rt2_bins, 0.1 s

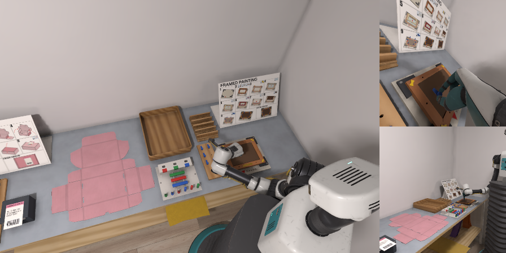R 279 -431 78, -7 -19 -98, -39 -90 20, 1, tips 14 35 124, 16 57 126, 7 44 65, -10 41 57, -21 40 52. Base. Camera 256 311 1292, 22 -53 -82, -89 -46 6

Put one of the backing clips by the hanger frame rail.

0 108 122 128 122 131 127 255 128 128 128 128 128 128 128 128 128 128 128 128 128 128 128 128 128 128
